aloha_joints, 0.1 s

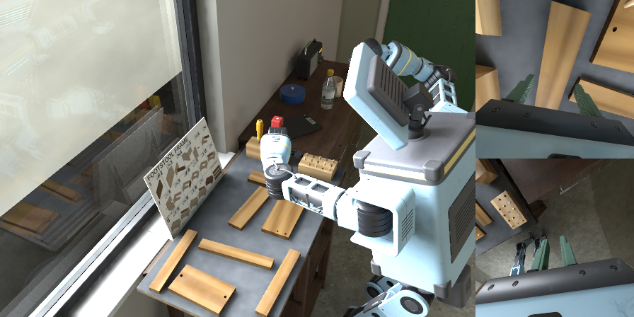R joints 118 69 -75 108 102 -112 41, 409 -388 1160, 0 0 -100, 1 -100 0, 22. L joints 96 3 -89 59 79 -85 -109, 560 4 900, 0 1 -100, -26 97 0, 78. Torso joints 472. Base. Camera -249 1094 2078, 54 -57 -62, -75 -66 -4
[1.675, 0.058, -1.551, 1.037, 1.383, -1.475, -1.894, 0.71, 2.059, 1.211, -1.301, 1.892, 1.778, -1.963, 0.723, 0.20, 0.472, 0.000, 0.000, 0.000]

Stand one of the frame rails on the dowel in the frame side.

[1.643, 0.046, -1.556, 1.008, 1.363, -1.438, -1.907, 0.71, 2.059, 1.211, -1.301, 1.891, 1.778, -1.963, 0.723, 0.20, 0.472, 0.000, 0.000, 0.000]
